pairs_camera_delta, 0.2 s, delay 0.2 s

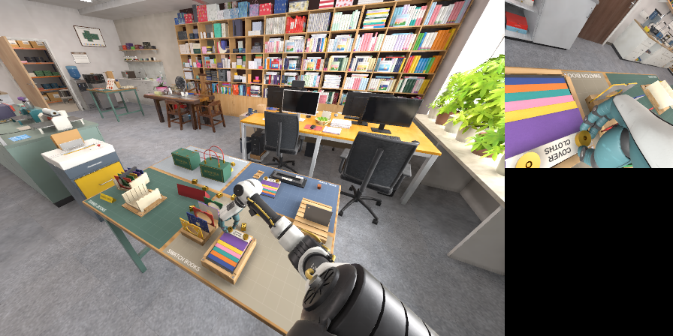R -100 269 758, 0 84 54, -97 13 -21, 16, tips 13 31 124, 24 63 126, 6 60 125, -10 40 61, -21 39 55. Base. Head -46 32. Camera 712, 0 -84 -54

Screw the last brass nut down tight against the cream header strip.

position x=+1 y=+1 z=-1 rotation rx=+0.0 ry=+39.4 rz=+25.1 grip=-16 thumb thumb_x=+4 thumb_y=+11 thumb_z=-3 index index_x=-1 index_y=-6 index_z=-2 middle middle_x=+0 middle_y=-5 middle_z=-1 ring ring_x=+0 ring_y=+1 ring_z=-3 little little_x=+0 little_y=+1 little_z=-3 | base forward=+0 left=+0 turn_left=+0.0 | head pan=+0.1 tilt=+0.0
